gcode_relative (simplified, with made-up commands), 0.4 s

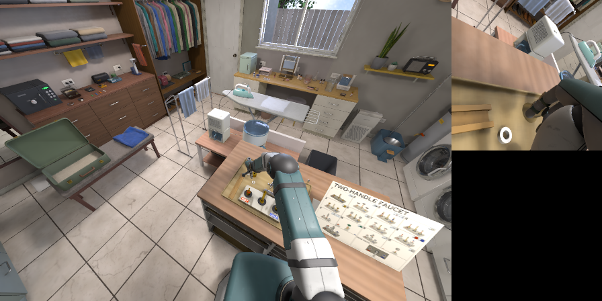R 689 247 57, 8 -12 -99, 85 53 1, 52, tips 15 0 124, 15 90 126, 6 44 74. Base. Camera 16 199 941, 66 22 -71, 32 -95 0

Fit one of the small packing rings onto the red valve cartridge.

G91 G1 X6.9 Y3.7 Z-5.6 A8.2 B4.1 C-12.1 S28.8
M100 (thumb) 1.3 15.3 -17.0
M100 (index) 1.1 -15.4 -17.8
